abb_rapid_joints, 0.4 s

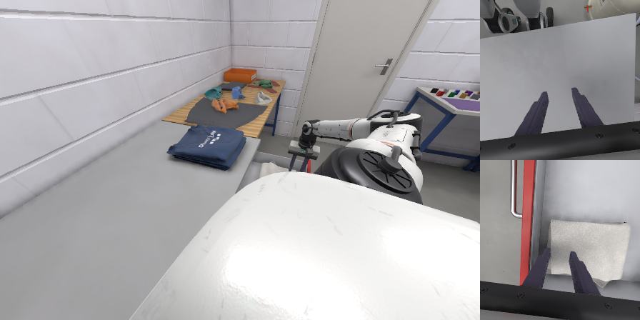R joints 104 114 -128 68 -83 62 -143, 137 -737 756, 5 0 -100, 99 12 5, 40. L joints 113 63 -108 116 100 -88 60, 399 286 969, 0 0 -100, -14 99 0, 50. Torso joints 358. Base. Head -62 40. Camera 110 -75 1336, 36 -68 -64, -88 -47 0
T_ROB_R: MoveAbsJ [103.8,113.8,-128.3,68.2,-83.3,61.9,-143.0], vmax, fine, tool0;
T_ROB_R: g_MoveTo 40.0;
T_ROB_L: MoveAbsJ [112.8,62.9,-108.3,116.5,100.1,-87.5,59.8], vmax, fine, tool0;
T_ROB_L: g_MoveTo 49.7;
Set_torso [357.8];
Set_base [0.0,0.0,0.0];
Set_head [-62.0,40.1];

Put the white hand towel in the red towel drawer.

T_ROB_R: MoveAbsJ [99.6,117.1,-117.5,75.6,-86.3,67.3,-138.1], vmax, fine, tool0;
T_ROB_R: g_MoveTo 47.5;
T_ROB_L: MoveAbsJ [112.7,62.9,-108.4,116.5,100.0,-87.4,59.7], vmax, fine, tool0;
Set_torso [358.9];
Set_base [0.0,0.1,0.0];
